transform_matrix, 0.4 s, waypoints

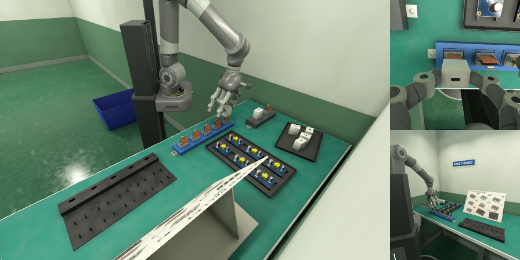R 350 -207 118, -4 -2 -100, -77 -64 4, 35, tips 0 -30 175, 30 96 176, 0 29 177, -30 95 176. Base. Camera 191 -987 564, 0 80 -61, 100 0 0
matrix: 0.638 -0.769 -0.040 0.350 -0.770 -0.638 -0.019 -0.207 -0.011 0.043 -0.999 0.118; gripper: 0.035; thumb: 0.000 -0.030 0.175; index: 0.030 0.096 0.176; middle: 0.000 0.029 0.177; ring: -0.030 0.095 0.176
base: 0.000 0.000 0.000

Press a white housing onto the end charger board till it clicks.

matrix: 0.639 -0.768 -0.042 0.350 -0.769 -0.638 -0.018 -0.207 -0.014 0.044 -0.999 0.092; gripper: 0.020; thumb: 0.000 -0.006 0.167; middle: 0.000 -0.007 0.162; ring: -0.030 0.094 0.176
base: 0.000 0.000 0.001
